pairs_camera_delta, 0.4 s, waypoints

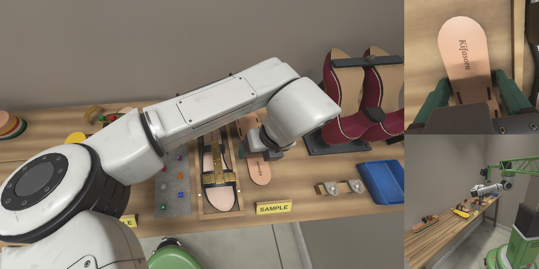R 157 53 443, 1 40 92, -100 8 -3, 74. Base. Head 40 66. Camera 441, 0 -41 -91

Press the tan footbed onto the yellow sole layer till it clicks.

position x=+0 y=-1 z=+0 rotation rx=-0.5 ry=+0.0 rz=+0.0 grip=-25 | base forward=+0 left=+0 turn_left=+0.0
